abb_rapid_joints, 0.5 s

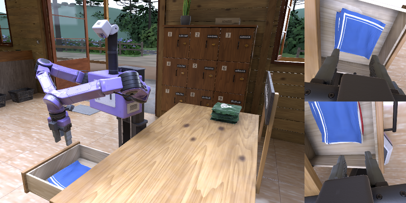R joints 118 33 58 119 -51 -60 75, 391 -34 882, -6 27 -96, 21 -94 -28, 38. L joints 120 34 58 98 -34 -91 94, 491 135 935, -10 -3 -99, 25 -97 0, 60. Torso joints 693. Base. Camera 945 1027 1414, -75 -59 -29, -63 78 2
T_ROB_R: MoveAbsJ [117.5,33.1,58.1,119.1,-51.0,-60.2,75.3], vmax, fine, tool0;
T_ROB_R: g_MoveTo 37.5;
T_ROB_L: MoveAbsJ [120.2,33.8,58.1,98.1,-33.8,-90.9,93.6], vmax, fine, tool0;
T_ROB_L: g_MoveTo 60.2;
Set_torso [693.1];
Set_base [0.0,0.0,0.0];

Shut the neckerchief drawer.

T_ROB_R: MoveAbsJ [100.0,52.8,61.2,110.5,-43.9,-57.0,41.4], vmax, fine, tool0;
T_ROB_R: g_MoveTo 34.5;
T_ROB_L: MoveAbsJ [128.5,45.4,55.6,109.9,-36.7,-93.1,97.9], vmax, fine, tool0;
T_ROB_L: g_MoveTo 75.2;
Set_base [-0.1,0.0,0.0];
